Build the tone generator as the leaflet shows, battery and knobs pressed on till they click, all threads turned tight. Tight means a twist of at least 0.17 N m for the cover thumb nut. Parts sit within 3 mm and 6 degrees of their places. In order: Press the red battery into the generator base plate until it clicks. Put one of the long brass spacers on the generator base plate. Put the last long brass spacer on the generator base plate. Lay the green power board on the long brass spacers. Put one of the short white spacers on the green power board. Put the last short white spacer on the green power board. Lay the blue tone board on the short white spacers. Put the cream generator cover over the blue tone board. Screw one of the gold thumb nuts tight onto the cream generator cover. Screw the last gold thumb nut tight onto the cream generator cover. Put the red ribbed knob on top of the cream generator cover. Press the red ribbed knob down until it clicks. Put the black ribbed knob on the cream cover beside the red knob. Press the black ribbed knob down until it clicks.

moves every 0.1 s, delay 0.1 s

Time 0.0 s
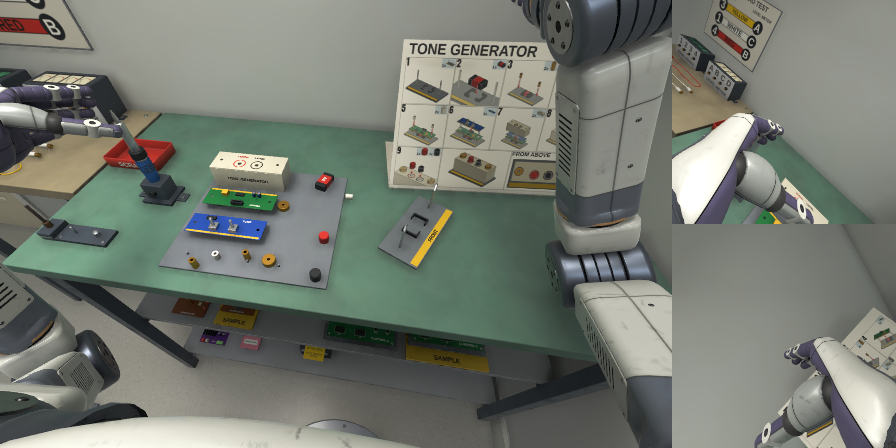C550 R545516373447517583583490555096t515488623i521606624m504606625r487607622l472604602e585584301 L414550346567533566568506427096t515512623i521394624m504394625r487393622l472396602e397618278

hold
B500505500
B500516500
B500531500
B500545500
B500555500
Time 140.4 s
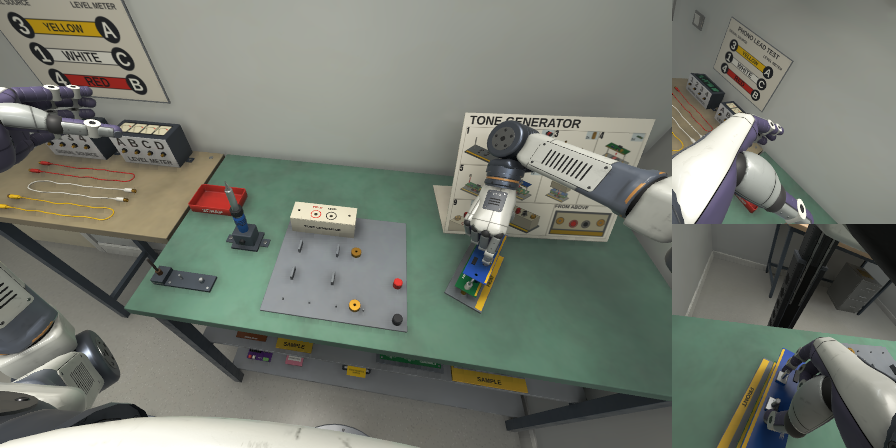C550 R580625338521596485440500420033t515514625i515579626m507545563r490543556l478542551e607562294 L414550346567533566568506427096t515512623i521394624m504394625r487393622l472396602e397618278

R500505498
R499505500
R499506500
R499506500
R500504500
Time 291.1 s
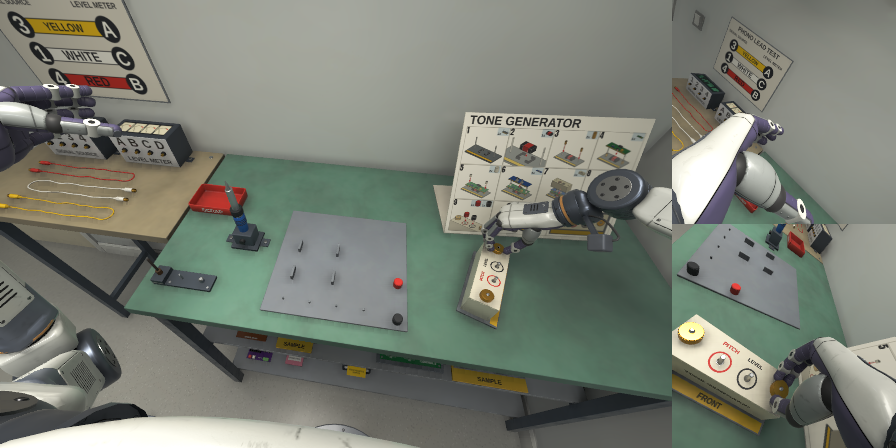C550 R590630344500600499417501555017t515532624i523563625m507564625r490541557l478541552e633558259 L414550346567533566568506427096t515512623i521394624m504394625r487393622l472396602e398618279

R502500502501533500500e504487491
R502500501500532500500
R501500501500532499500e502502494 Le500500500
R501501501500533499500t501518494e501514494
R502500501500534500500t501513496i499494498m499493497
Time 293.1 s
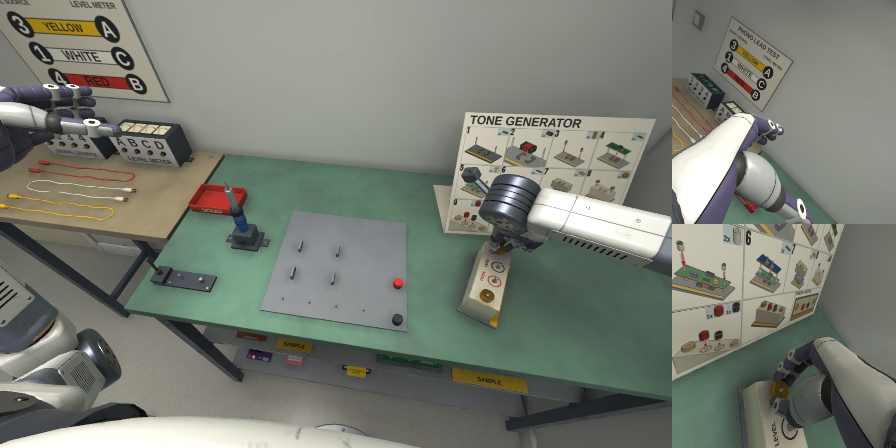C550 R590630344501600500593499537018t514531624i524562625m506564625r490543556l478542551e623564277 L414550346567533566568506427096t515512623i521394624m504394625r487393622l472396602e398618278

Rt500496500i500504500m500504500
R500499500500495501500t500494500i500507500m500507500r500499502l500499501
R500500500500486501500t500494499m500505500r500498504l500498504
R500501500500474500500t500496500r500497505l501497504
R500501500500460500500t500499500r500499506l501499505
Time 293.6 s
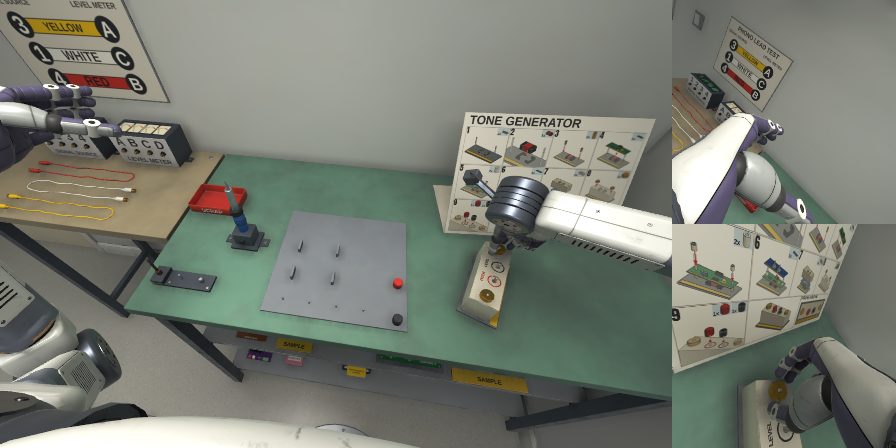C550 R590629344500600500587500549032t514523624i524570625m506571625r490541559l478540553e624563274 L414550346567533566568506427096t515512623i521394624m504394625r487393622l472396602e398618278

R500500500500450500500e522489461
R500499499501447501500i500501500r500500504l500500503
R499499499501448501500
R500500500500452500500l500500502e511489473
R500500501500456500500r500500501
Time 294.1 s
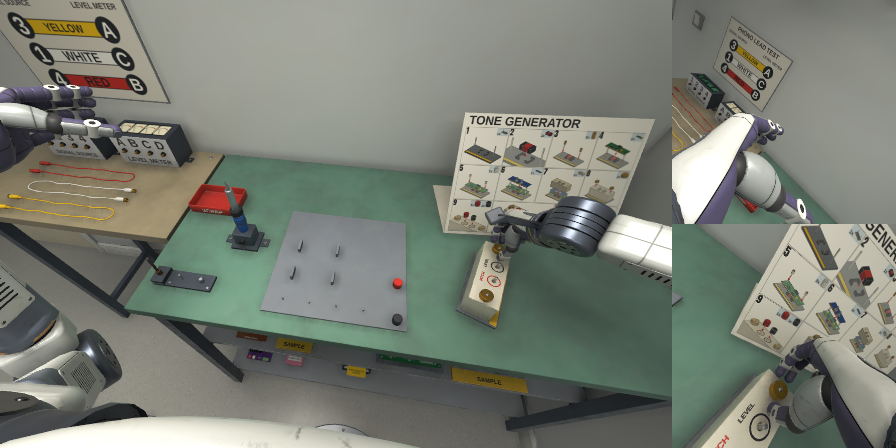C550 R590630344500600499519500598033t514523624i524571625m506571625r490540565l478539558e633559257 L414550346567533566568506427096t515512623i521394624m504394625r487393622l472396602e398618278

R500500501500461501500t501500500e503490492
R500500500501466501500
R501499500501468501500
R501500500500468500500
R500500501500468500500e497501510
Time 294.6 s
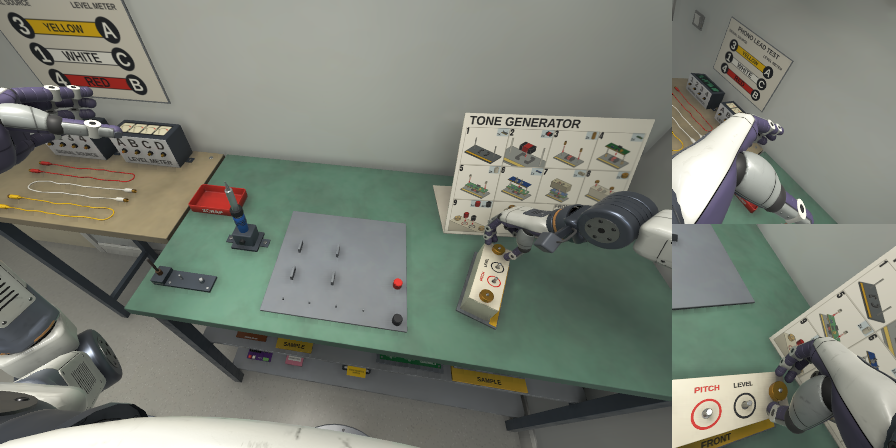C550 R590630344500600500455500589033t515523624i524571625m506571625r490540566l478539559e635555253 L414550346567533566568506427096t515512623i521394624m504394625r487393622l472396602e398618278

R500501501500468500500
R499500500500465501500
R499500499500459501500e491510523
R499500500500453500500
R500500501500449500500
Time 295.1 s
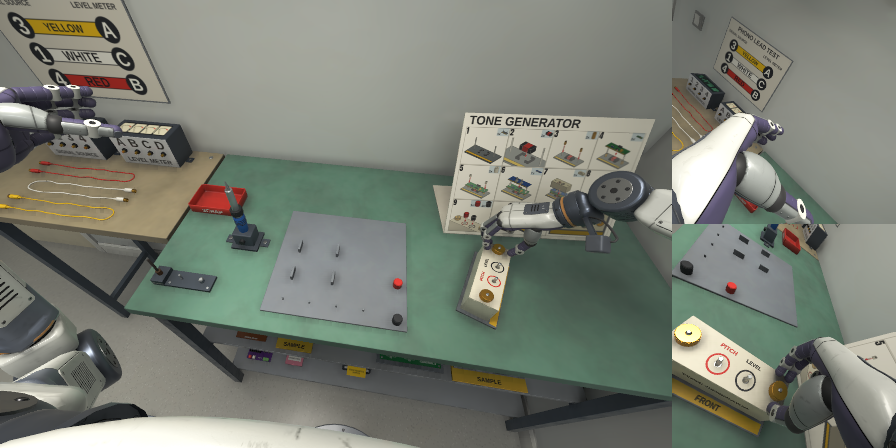C550 R590630344500600500410500544033t515523624i524571625m506571625r490540566l478539559e632558260 L414550346567533566568507427096t515512623i521394624m504394625r487393622l472396602e398618278

R499500501500447500500e477507541
R499500500500446500500
R500500500500446500500
R500500500500446499500e468500540
R500500500500450499500
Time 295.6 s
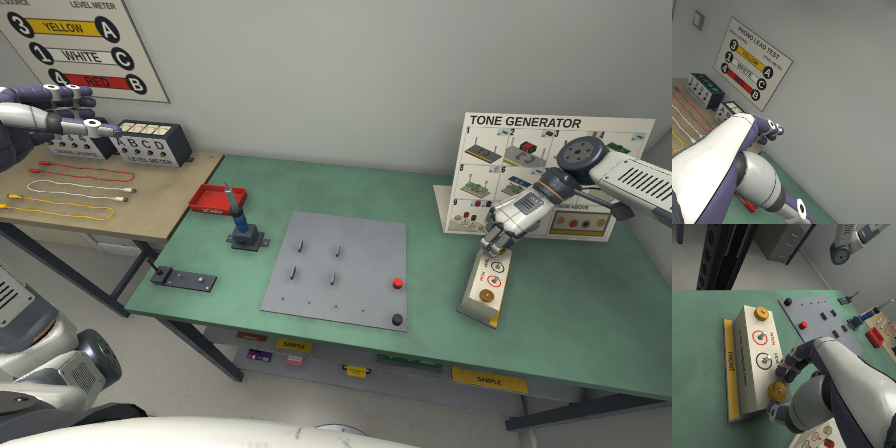C550 R590630344499600500412499453033t515523624i524571625m506571625r490540566l478539559e621562280 L414550346567533566569506427096t515512623i521394624m504394625r487393622l472396602e398618278

R501499501499467499500
R501500500499487499500
hold
hold
hold
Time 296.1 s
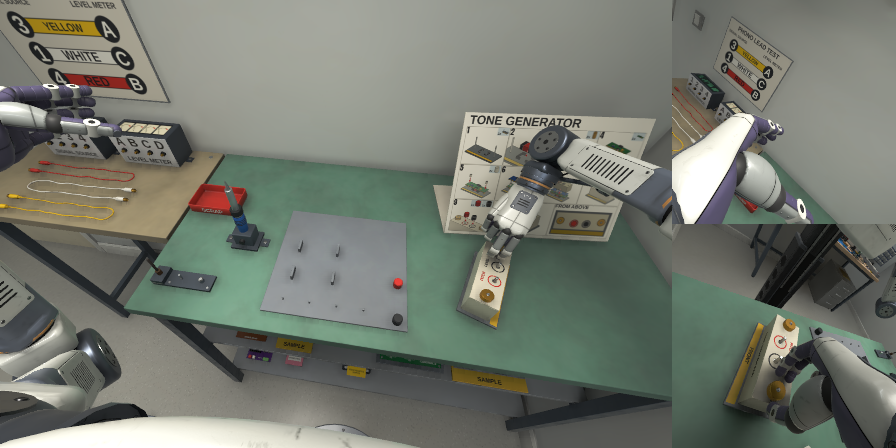C550 R590629344499600500436499423033t515523624i524571625m506571625r490540566l478539559e612561289 L414550346567533566568506427096t515512623i521394624m504394625r487393622l472396602e398618279

hold
R501501500t500505500i500496500m500496500
R502501499
R502501499t500505500i500496500m500496500
Rt500504500i500496500m500496500
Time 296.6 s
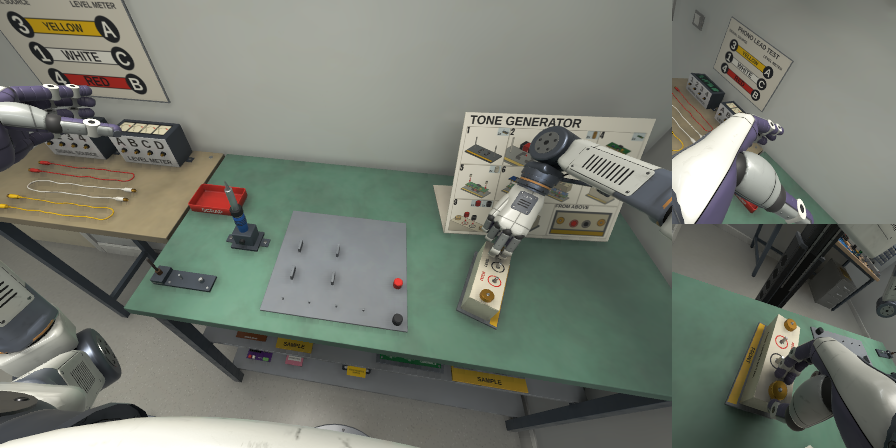C550 R590630344500600500436500424026t515527624i524567625m506567625r490540566l478539559e612561289 L414550346567533566568506427096t515512623i521394624m504394625r487393622l472396602e398618278

Rt500504500i500496500m500496500
Rt500504500i500496500m500496500
Rt500499500i500496500m500501500
Ri500496500m500501500
Rt500505499i499499500m500497499
R500500500500501500500t501513497i499496499m500493498r500500498l501500498
R500500500500509500500t501514496i499495498r500500497
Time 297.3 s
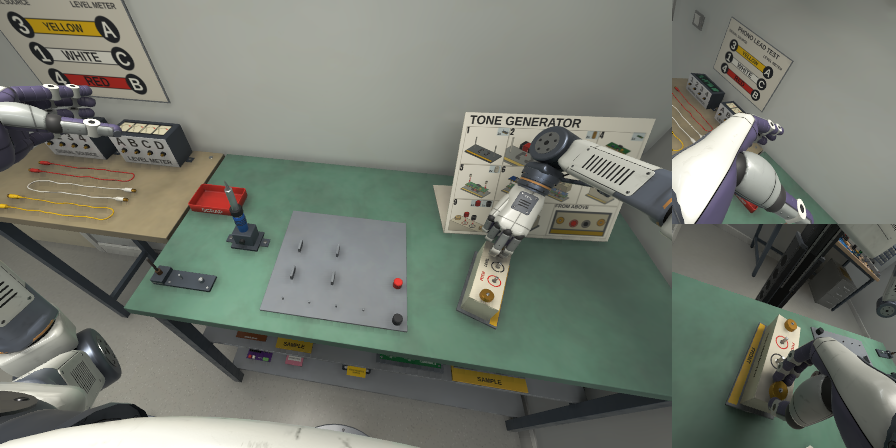C550 R590630344500600500436500424020t516529625i524562626m506565625r490540566l478539559e612561289 L414550346567533566568506427096t515512623i521394624m504394625r487393622l472396602e398618279

R500500500500520500500t501515496i499493498m500493498l501500497
R500500500500534500500t501515495i498493497m500493497r500500497e520498477
R500500500501545500500m500492497r500500497l501500498
R500500500501551500500t502516495r500500497l500500498
R500500500500552500500t502517495i499492498r500500497l500500498e529495456
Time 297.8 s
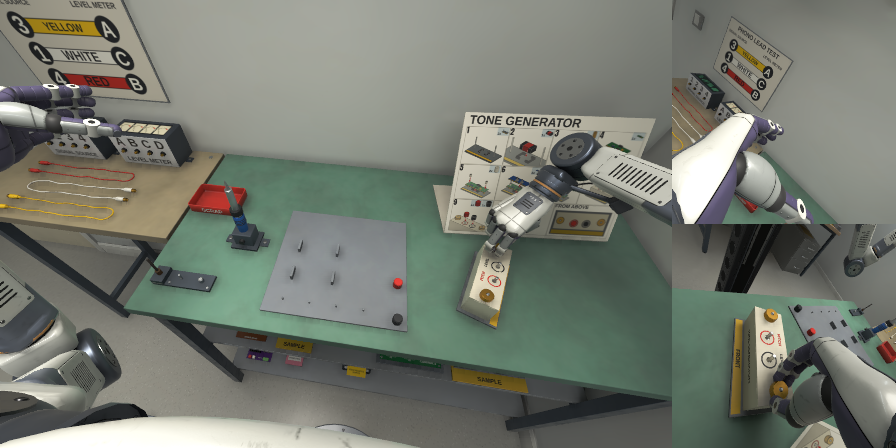C550 R590630344500600500409500459016t515531624i524562625m506563625r491540561l479539556e620561281 L414550346567533566568506427096t515512623i521394624m504394625r487393622l472396602e398618278

R500500500500552500500t502518494m499491496l500500498
R501500501500551500500t502520493i498490497m499490496r499501497l500501498
R501500500501548501500l500501498e518489463
R501500501501545500500
R501500501501541500500r500501499l500501499e508484481
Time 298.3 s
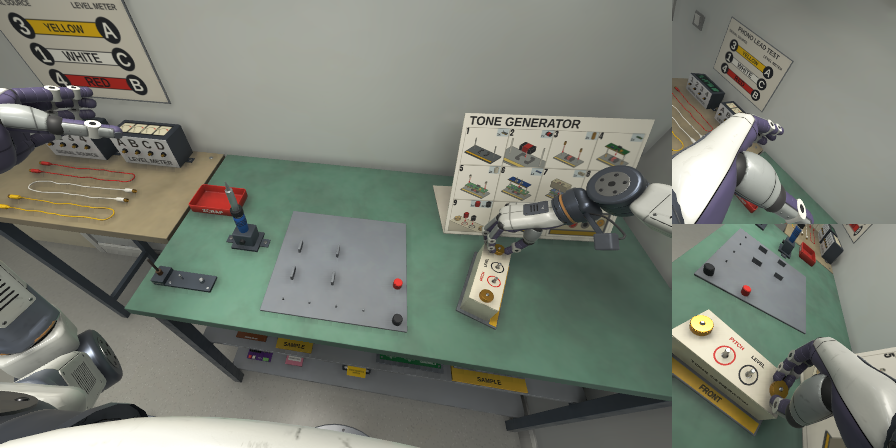C550 R590630344500600499412500547016t515532624i524562625m506563625r490541557l479540552e632558261 L414550346567533566568507427096t515512623i521394624m504394625r487393622l472396602e398618279

R501500501500536500500
R501500501500531500500
R501500501500530500500r500502499
R501500501500531500500e502507493 Le499500500
R501500501500531500500e501517494
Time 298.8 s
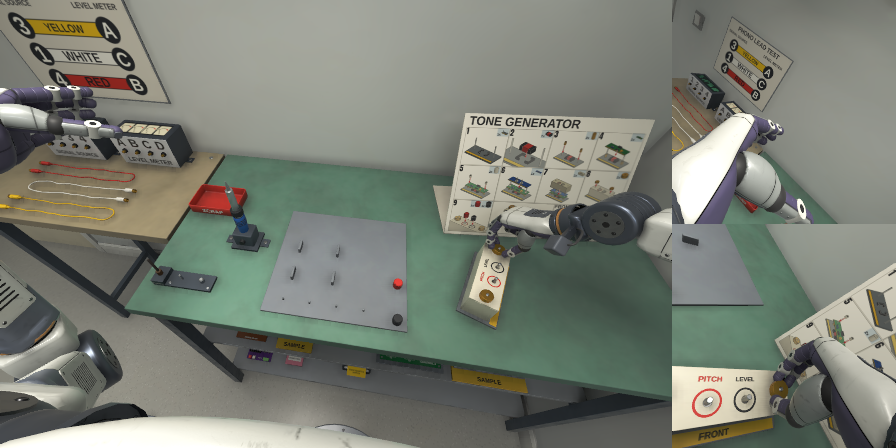C550 R590630344500600500456500590016t515532624i524562625m506563625r490542556l478541551e635552254 L414551346567533566568506427096t515512623i521394624m504394625r487393622l472396602e398618278

R502500501500530500500e500519497
R502500501501521499500
hold
R502500501500502500500
hold
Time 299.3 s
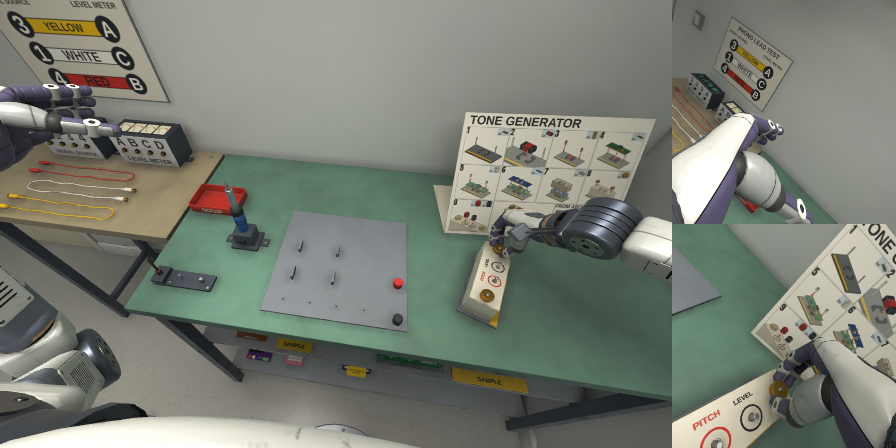C550 R590630344500600501495499600016t515532624i524562625m506563625r490543556l478541551e635558252 L414550346567533566568506427096t515512623i521394624m504394625r487393622l472396602e398618278

hold
R502499501t501511497i499494498m500495498
R502498501t500501500i500499500m500499500
Rt500498500i500502500m500502500
R501499500500498500500t500497500i500504500m500504500
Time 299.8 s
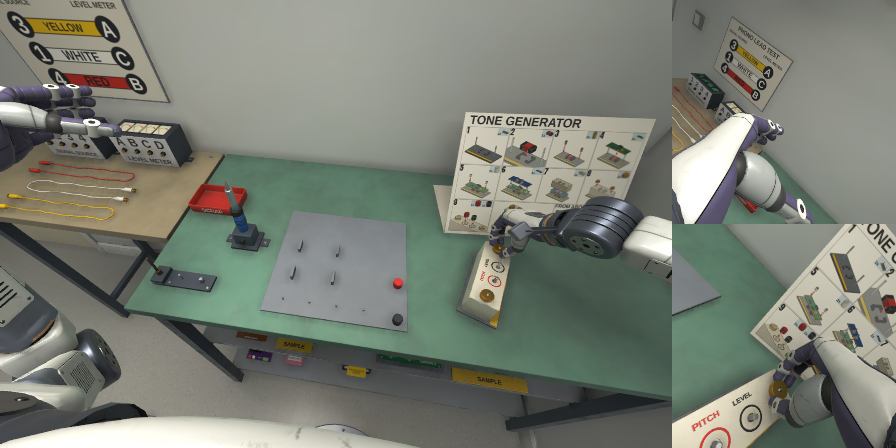C550 R590630344500600500495500600018t516530625i524563626m506563625r490543556l478541551e635558252 L414550346567533566568506427096t515512623i521394624m504394625r487393622l472396602e398618278

R501500500500490500500t499494500i500508500m500508500r500499502l500499502
R500501500499481500500t499494500i500507500m500506500r500498504
R500500500499474500500i500504500r500497505l501498505
R500500500500470500500m501501500r500499506l501499503
R500500500501468500500
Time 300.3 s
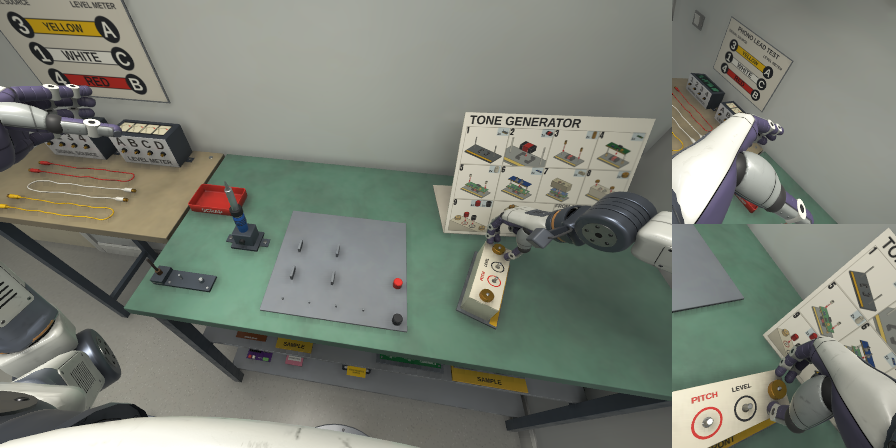C550 R590629344500600499467501594033t515523624i524571625m506571625r490540561l479539555e635557251 L414550346567533566568506427096t515512623i521394624m504394625r487393622l472396602e398618278

R500500500501466500500r500500504l500500502
R500500500500465500500e496500513
R500500501500464500500l500500502
R499500501500458500500l500500502
R499501500500452500500
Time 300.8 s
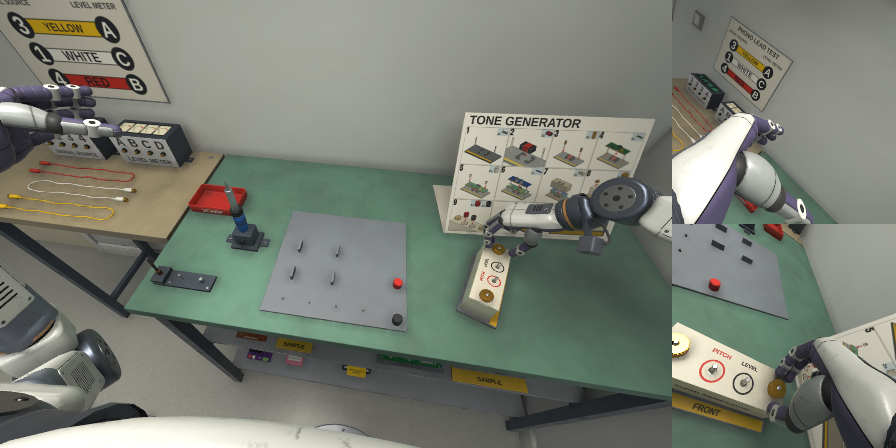C550 R591630344500600500418500558033t515523624i524571625m507571625r490540565l478539558e633558256 L414550346567533566568506427096t515512623i521394624m504394625r487393622l472396602e398618278

R500500500500449500500e482509537
R500500500500448500500
R500500501500448500500e473503544
R499500500500448500500
R500500500500448499500
